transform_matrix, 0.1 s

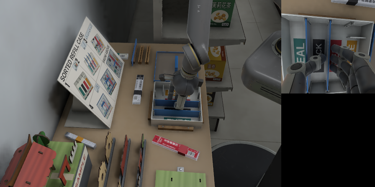R 370 194 40, 21 1 -98, 57 -81 12, 11, tips 0 -18 175, 30 16 178, 0 16 178, -30 16 178. Base. Camera -67 861 894, 49 -50 -71, -75 -66 -4
matrix: 0.791 0.574 0.210 0.370 0.586 -0.811 0.009 0.194 0.175 0.115 -0.978 0.040; gripper: 0.011; thumb: 0.000 -0.018 0.175; index: 0.030 0.016 0.178; middle: 0.000 0.016 0.178; ring: -0.030 0.016 0.178
base: 0.000 0.000 0.000

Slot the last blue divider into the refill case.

matrix: 0.791 0.574 0.210 0.370 0.586 -0.811 0.009 0.194 0.175 0.116 -0.978 0.043; index: 0.030 0.017 0.178
